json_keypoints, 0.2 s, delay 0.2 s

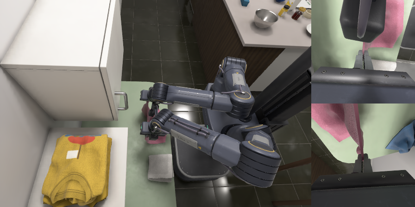R 518 -80 944, 19 -42 -89, 98 0 21, 3. L 519 124 944, 21 -13 -97, -98 1 -21, 3. Base. Camera 564 425 1735, -10 -51 -85, -100 4 9
{"right": {"points": [495.1, -29.0, 1050.2, 506.8, -79.5, 941.4, 529.2, -79.6, 946.2]}, "left": {"points": [493.9, 139.0, 1060.0, 508.0, 123.8, 941.3, 530.2, 123.6, 946.1]}, "base": [0.0, 0.0, 0.000]}

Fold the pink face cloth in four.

{"right": {"points": [510.2, -31.3, 1030.7, 528.5, -80.7, 922.5, 547.8, -80.7, 927.6]}, "left": {"points": [509.6, 139.5, 1040.9, 530.2, 125.3, 923.1, 549.5, 125.3, 928.2]}, "base": [0.2, 0.0, 0.000]}
